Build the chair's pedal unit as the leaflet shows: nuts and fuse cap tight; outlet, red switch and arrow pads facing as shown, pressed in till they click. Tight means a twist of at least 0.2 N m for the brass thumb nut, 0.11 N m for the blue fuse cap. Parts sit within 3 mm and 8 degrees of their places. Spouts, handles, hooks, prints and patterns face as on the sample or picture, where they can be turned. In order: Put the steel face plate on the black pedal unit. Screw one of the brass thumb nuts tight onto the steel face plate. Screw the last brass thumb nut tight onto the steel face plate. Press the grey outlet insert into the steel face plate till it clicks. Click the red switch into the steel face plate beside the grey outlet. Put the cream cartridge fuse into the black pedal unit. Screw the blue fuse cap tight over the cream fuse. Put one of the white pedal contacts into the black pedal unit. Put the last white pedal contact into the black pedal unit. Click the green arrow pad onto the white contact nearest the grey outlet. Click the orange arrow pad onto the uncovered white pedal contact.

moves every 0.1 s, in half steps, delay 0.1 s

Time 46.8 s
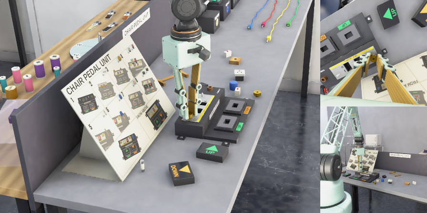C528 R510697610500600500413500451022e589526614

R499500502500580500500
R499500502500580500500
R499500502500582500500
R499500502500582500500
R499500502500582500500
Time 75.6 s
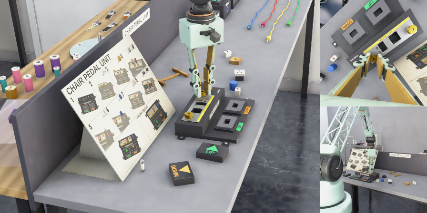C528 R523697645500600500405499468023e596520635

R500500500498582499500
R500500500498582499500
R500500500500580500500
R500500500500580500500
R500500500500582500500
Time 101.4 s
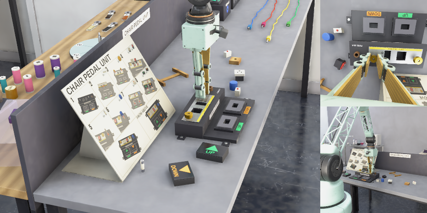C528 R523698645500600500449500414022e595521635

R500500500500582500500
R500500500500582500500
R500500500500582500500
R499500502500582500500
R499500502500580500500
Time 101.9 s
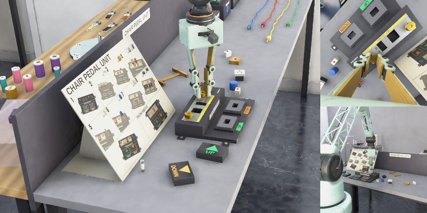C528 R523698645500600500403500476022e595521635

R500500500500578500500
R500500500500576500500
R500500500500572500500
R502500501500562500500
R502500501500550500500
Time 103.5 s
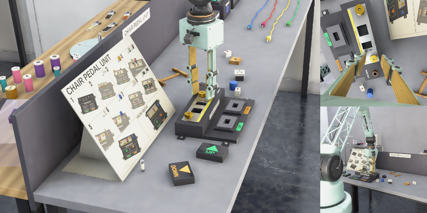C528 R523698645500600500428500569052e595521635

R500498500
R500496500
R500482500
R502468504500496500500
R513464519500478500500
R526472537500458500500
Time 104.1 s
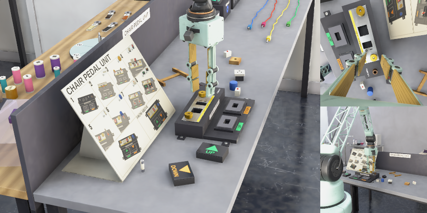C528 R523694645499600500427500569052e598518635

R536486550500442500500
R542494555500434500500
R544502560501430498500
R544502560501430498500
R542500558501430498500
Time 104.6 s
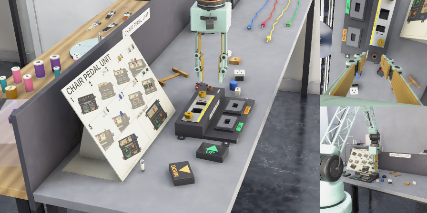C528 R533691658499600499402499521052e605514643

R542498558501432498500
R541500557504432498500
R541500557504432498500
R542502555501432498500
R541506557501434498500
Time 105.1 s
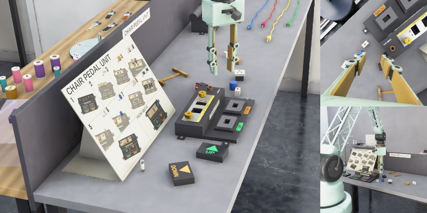C528 R544691674499600499410499457052e611511652

R541510557503434497500
R542514555504432498500
R542520555503432500500
R541524557501434498500
R539524553501438498500
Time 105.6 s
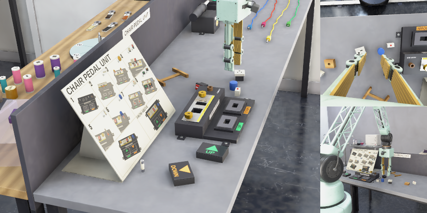C528 R555694690499600499454499411052e615511663

R528522538503454500500
R517516523504472498500
R505510510504488498500
hold
hold
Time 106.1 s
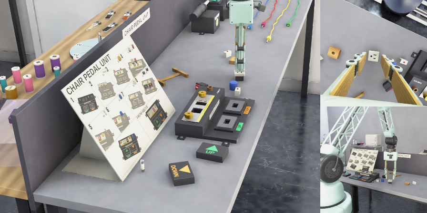C528 R562699699499600499489499401052e616513670

hold
R500512500
R500524500
R498530499
R500524497500502500500
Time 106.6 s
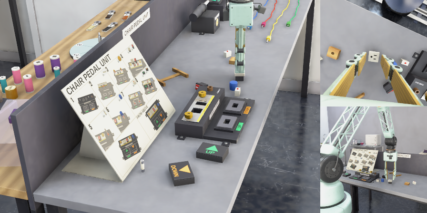C528 R562702699500600500489500401052e614515670

R500514500
hold
hold
hold
R500500500500500500460
R500500500500500500460
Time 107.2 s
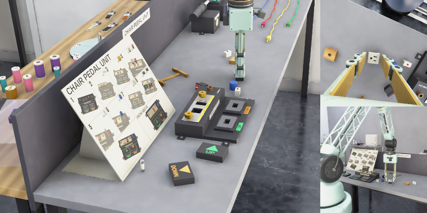C528 R562705699500600500488500401052e612517672

R500500500500500500460
R500500500500500500460
R500500500500500500490
R500500500500500500490
R500500500500500500490
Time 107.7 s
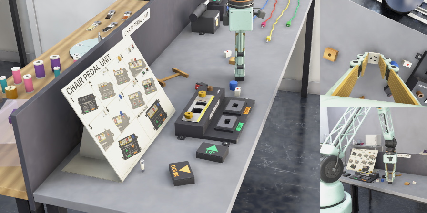C528 R562705699500600500488500401036e612517672

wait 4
R498484496500502500500
R495466488500508500500
R481454454500528500500
R465454421500548500500
R457456404500558497500
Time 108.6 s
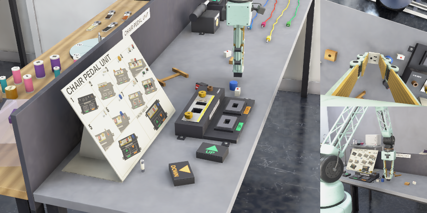C528 R558696689499600501468501405036e615511663

R457458401498560499500
R457472401496560502500
R460482401496560502500
R461492399496562502500
R461498399496562502500
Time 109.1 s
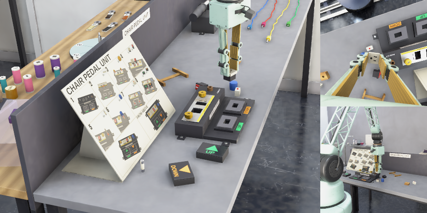C528 R548689665500600502425502434036e613508647

R458500402496560502500
R451502404496560502500
R444502406496562502500
R432502411496564502500
R424502417496564502500
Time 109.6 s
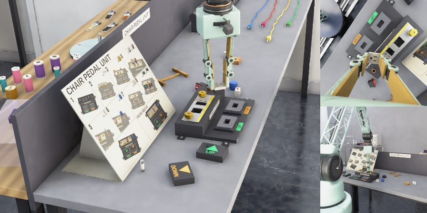C528 R535689638501600502401501488036e607511632

R420504424497562503500
R425504431497556503500
R446510452496540505500
R473518479496518505500
R493518496
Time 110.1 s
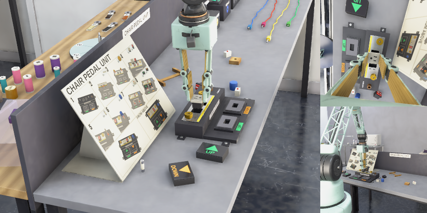C528 R517690621502600501406501535036e597519621

hold
hold
hold
hold
R499502502
R499506502
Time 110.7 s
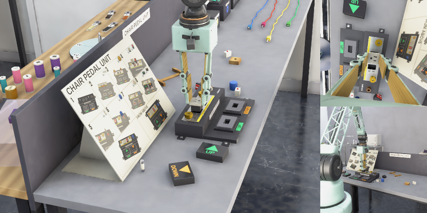C528 R517692621500600500406500535036e596519621

R499508502
R500510500
R500510500502502501500
R500510500
R500506500
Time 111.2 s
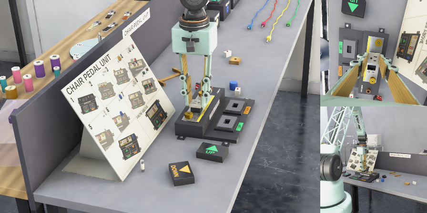C528 R517694621500600500407500536036e595521621

hold
hold
R500500500500500500500
hold
hold
R500506500
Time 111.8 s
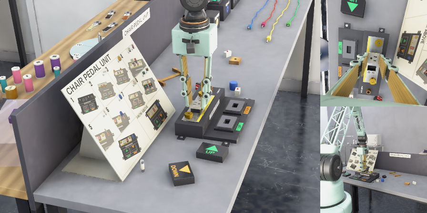C528 R517695621500600500407500536036e594521621

R500512500
R500516500
R500518500
R500518500
R500518500
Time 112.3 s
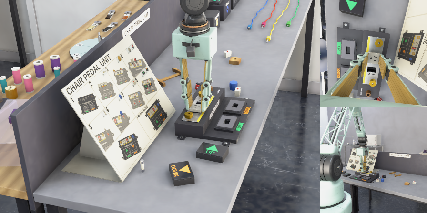C528 R517698621500600500407500536036e592523621

R499522502
R499530502
R499534502
hold
R499526502
R499512502
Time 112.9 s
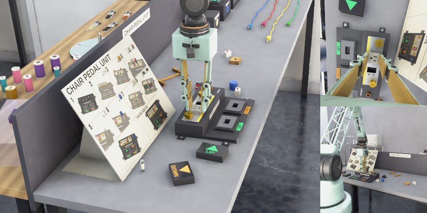C528 R517698621500600500407500536036e592523621

R499504502
hold
hold
R500500500
hold
hold
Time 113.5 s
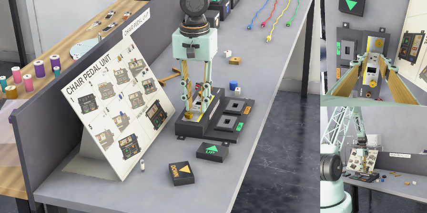C528 R517698621500600500407500536036e592523621

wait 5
R500500500500500500511
hold
hold
hold
hold
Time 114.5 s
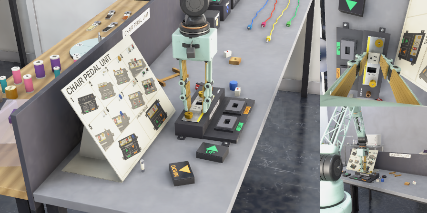C528 R517698621500600500407500536047e592523621

hold
R500502500
R499492502
R499476502
R503464521500504500500
R506468553500510500500
R511482587500518500500
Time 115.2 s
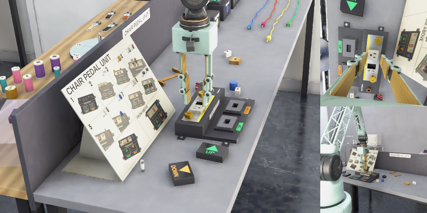C528 R517692627500600500408500539047e596519624

R513492607500524500500
R513498618500526500500
R514502621501524498500
R515502619501524498500
R515502619503526500500
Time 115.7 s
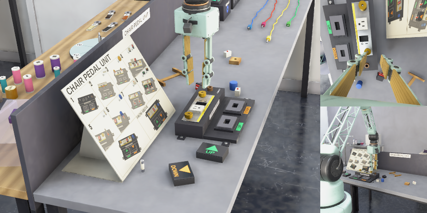C528 R521691655500600499418500557047e598519639

R513514610503524500500
R509534593503520500500
R506544566504514498500
R505538537506508500500
R502522513
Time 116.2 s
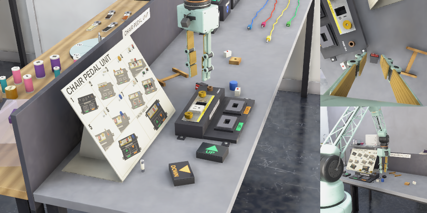C528 R523699680500600498430501572047e596525657

hold
hold
R498500499
hold
hold
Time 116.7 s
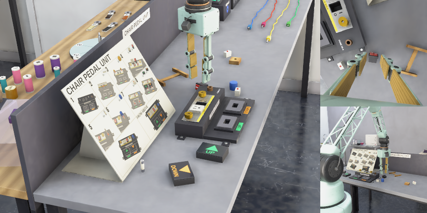C528 R523700680500600500430500572047e595525656

R500508500
R500520500
R500534500500502500500
R500538500
R500532500
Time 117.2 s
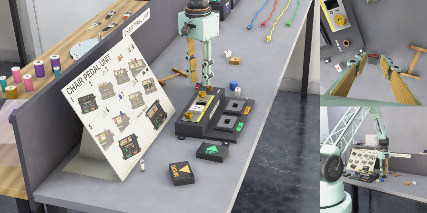C528 R523705680500600500431500572048e593527657

R500522500
R500510500
hold
hold
R500498500500500500460
R500500500500500500460
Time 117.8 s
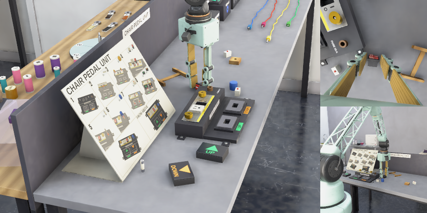C528 R523709680500600500431500572047e591530658

R500500500500500500460
R500500500500500500461
hold
hold
hold
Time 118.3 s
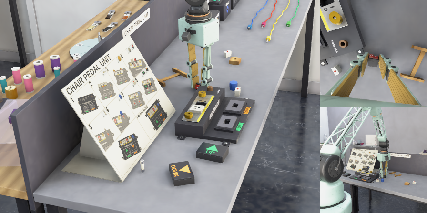C528 R524709680500600500431500572036e591530658

hold
R500488500
R503476503
R525474517
R545488531
R543506530
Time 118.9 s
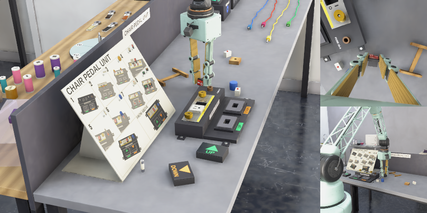C528 R527705682500600501431499572036e594527658

R525518520
R512522508
R503516503
hold
hold
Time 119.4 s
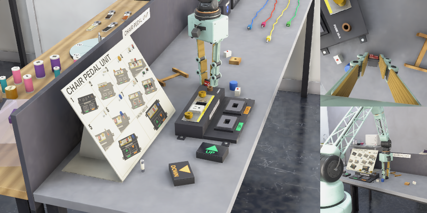C528 R532709686500600500431500572036e595528662

R500500500
hold
R500502500500500500515
R500500500
hold
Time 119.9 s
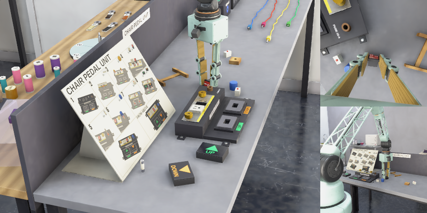C528 R532709686500600500431500572043e595528662

hold
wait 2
R500496500
R500486500
R500472500
R498452499504500495500
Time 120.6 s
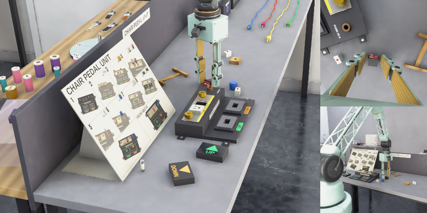C528 R532708686500600500431500572051e595527662

R498444496509500489500
R492462491520500477500
R488486489532500464500
R485502487540500458500
R486502488541500459500
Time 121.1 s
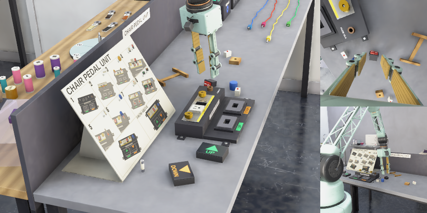C528 R531698684514598513431501572051e593526652

R488504489535500467500
R490508494523500477500
R497506497513498488500
R500504500
hold
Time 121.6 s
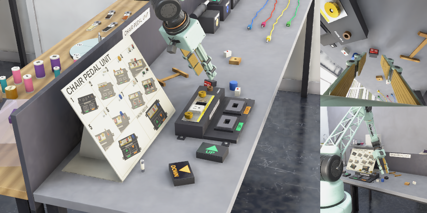C528 R528699682538586536431500572051e577541640

hold
R500510500
R500524500
R498538499
R500544497
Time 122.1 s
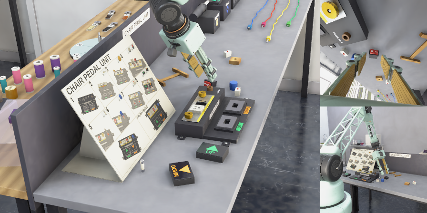C528 R528702682538585537431500572051e574544640

R501538498
R500524500
R500510500
hold
hold
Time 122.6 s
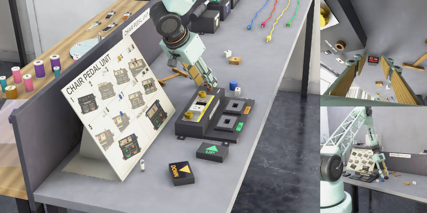C528 R528709682538585537431500572051e572548640

hold
R500500500500500500460
R500500500500500500460
R500500500500500500460
hold
R500500500500500500460
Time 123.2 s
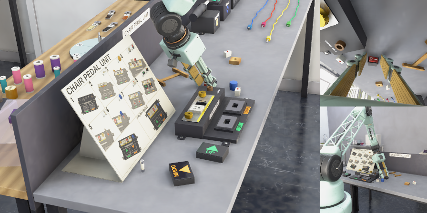C528 R528709682538585537431500572037e572548640

R500500500500500500490
R500500500500500500490
R500500500500500500490
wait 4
R500484497497500500500
R498464493495500503500
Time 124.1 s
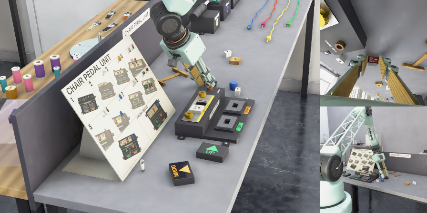C528 R528709682538585537430500572036e572548640

R497438476478496510500
R496422459461492517500
R495410445448490523500
R492414437441488528500
R490436435441488528500
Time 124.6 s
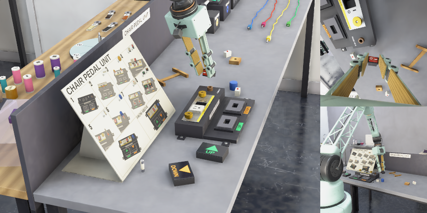C528 R527690672523596513424509565036e588529643

R490462438442488529500
R489482440445490529500
R492490442450490530500
R491498444452490530500
R492506445454490531500
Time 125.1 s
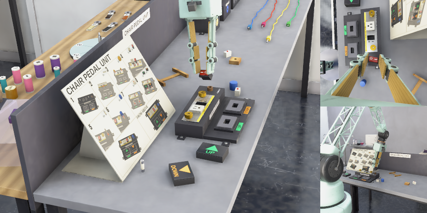C528 R525683655499595470414514549036e603517653

R491512447457492531500
R492516448458492532500
R492520448458492532500
R492524448458492532500
R492526458465494528500
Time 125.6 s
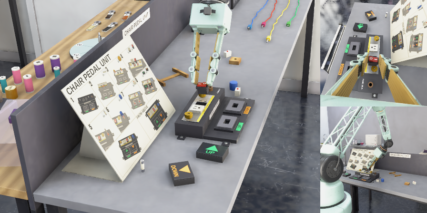C528 R523687640479575438407505538036e601523665

R496526480480498517500
R498520496492500506500
R500510500
hold
hold
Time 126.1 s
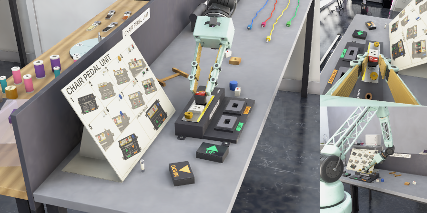C528 R522691636473564428406500535036e594532673

hold
R500502500
R500506500
R500508500
R500510500
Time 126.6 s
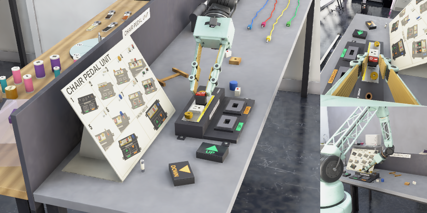C528 R522692636473564428406500535036e594533673

R500508500
R500510500
R500508500
hold
hold
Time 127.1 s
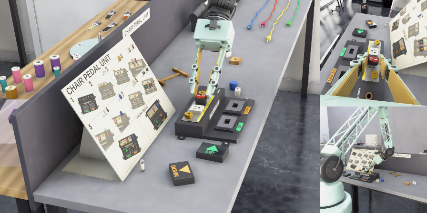C528 R522694636473564428407500535036e593534674

hold
R500508500
R500516500
R500520500
R500520500
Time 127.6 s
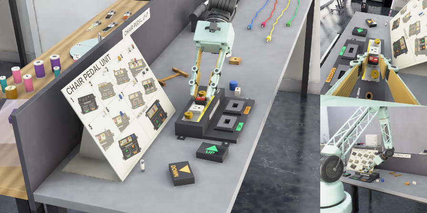C528 R522696636473564428407500535036e592535674

R500520500
R500522500
R500524500
R498522499
R498514499
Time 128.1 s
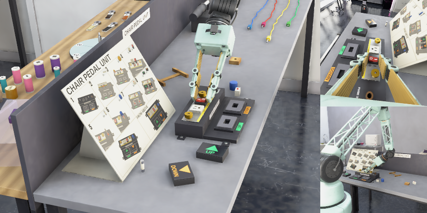C528 R523698636472563427406500535036e591538676

R498506499
R498504499
hold
hold
R500500500500500500500
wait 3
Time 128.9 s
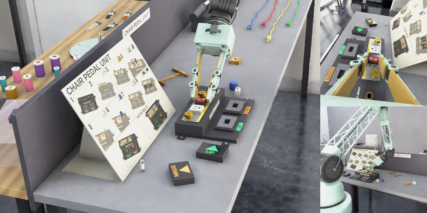C528 R523698636472564428406500535036e591537675

R500500500500500500511
hold
hold
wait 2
R500502500501500498500
R500496500
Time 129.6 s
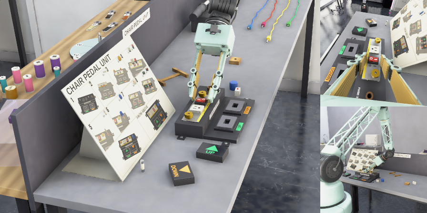C528 R523698636472564428406500535048e591537675

R498478499
R492464488507496504500
R475464459519482514500
R457470428533466523500
R443480410543456527500
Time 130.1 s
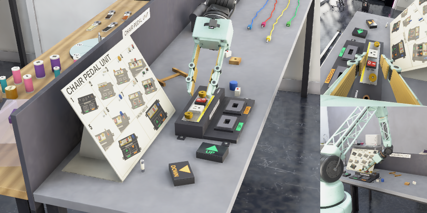C528 R519691630474569432404490526047e594529663

R440486405546452530500
R438492401546450527500
R438494401544446525500
R435496398542442521500
R435500398541440520500
